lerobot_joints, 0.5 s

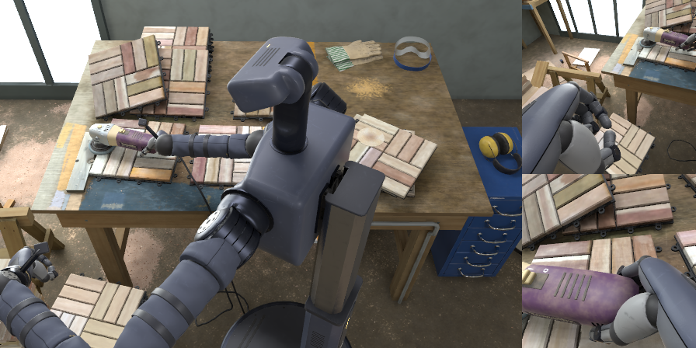R joints 33 9 -32 58 -21 -61 134, 707 -233 67, 65 19 -73, 14 -98 -13, 37, tips 14 13 127, 19 73 125, 4 58 126, -12 58 122, -28 60 109. L joints 39 87 -44 99 122 -53 -13, 472 380 323, -16 -44 -88, -94 34 0, 0, tips 18 -37 106, 19 -56 108, 6 -44 74, -10 -40 66, -21 -39 60. Torso joints 830. Base. Camera -261 698 1380, 32 -58 -75, -88 -48 1
{"right_j1.pos": 33.3, "right_j2.pos": 9.5, "right_j3.pos": -31.9, "right_j4.pos": 57.8, "right_j5.pos": -21.4, "right_j6.pos": -61.4, "right_j7.pos": 134.5, "right_grip.pos": 38, "right_thumb_x.pos": 14.0, "right_thumb_y.pos": 13.4, "right_thumb_z.pos": 127.0, "right_index_x.pos": 19.4, "right_index_y.pos": 72.6, "right_index_z.pos": 125.3, "right_middle_x.pos": 3.6, "right_middle_y.pos": 57.5, "right_middle_z.pos": 125.5, "right_ring_x.pos": -12.2, "right_ring_y.pos": 58.2, "right_ring_z.pos": 122.0, "right_little_x.pos": -27.7, "right_little_y.pos": 60.4, "right_little_z.pos": 109.4, "left_j1.pos": 38.9, "left_j2.pos": 87.0, "left_j3.pos": -44.2, "left_j4.pos": 98.9, "left_j5.pos": 122.2, "left_j6.pos": -53.4, "left_j7.pos": -12.8, "left_grip.pos": 0, "left_thumb_x.pos": 17.9, "left_thumb_y.pos": -37.4, "left_thumb_z.pos": 106.2, "left_index_x.pos": 18.6, "left_index_y.pos": -56.2, "left_index_z.pos": 107.7, "left_middle_x.pos": 6.3, "left_middle_y.pos": -43.9, "left_middle_z.pos": 74.4, "left_ring_x.pos": -9.6, "left_ring_y.pos": -40.1, "left_ring_z.pos": 65.9, "left_little_x.pos": -20.9, "left_little_y.pos": -38.9, "left_little_z.pos": 59.5, "t1.pos": 830.1, "forward.pos": 0.0, "left.pos": 0.0, "turn_left.pos": 0.0}

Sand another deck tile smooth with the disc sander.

{"right_j1.pos": 21.5, "right_j2.pos": 14.3, "right_j3.pos": -30.9, "right_j4.pos": 77.7, "right_j5.pos": -23.4, "right_j6.pos": -70.3, "right_j7.pos": 136.0, "right_grip.pos": 22, "right_thumb_x.pos": 15.6, "right_thumb_y.pos": 34.2, "right_thumb_z.pos": 125.7, "right_index_x.pos": 20.0, "right_index_y.pos": 53.2, "right_index_z.pos": 120.3, "right_middle_x.pos": 4.3, "right_middle_y.pos": 46.9, "right_middle_z.pos": 120.8, "right_ring_x.pos": -12.2, "right_ring_y.pos": 58.1, "right_ring_z.pos": 122.0, "right_little_x.pos": -28.0, "right_little_y.pos": 60.6, "right_little_z.pos": 109.4, "left_j1.pos": 38.9, "left_j2.pos": 87.0, "left_j3.pos": -44.2, "left_j4.pos": 98.5, "left_j5.pos": 122.5, "left_j6.pos": -53.7, "left_j7.pos": -13.1, "left_grip.pos": 0, "left_thumb_x.pos": 17.7, "left_thumb_y.pos": -37.5, "left_thumb_z.pos": 106.6, "left_index_x.pos": 18.7, "left_index_y.pos": -56.2, "left_index_z.pos": 107.4, "left_middle_x.pos": 6.2, "left_middle_y.pos": -43.8, "left_middle_z.pos": 74.7, "left_ring_x.pos": -9.7, "left_ring_y.pos": -39.6, "left_ring_z.pos": 66.0, "left_little_x.pos": -20.7, "left_little_y.pos": -38.8, "left_little_z.pos": 59.6, "t1.pos": 828.6, "forward.pos": 0.0, "left.pos": 0.0, "turn_left.pos": 0.0}
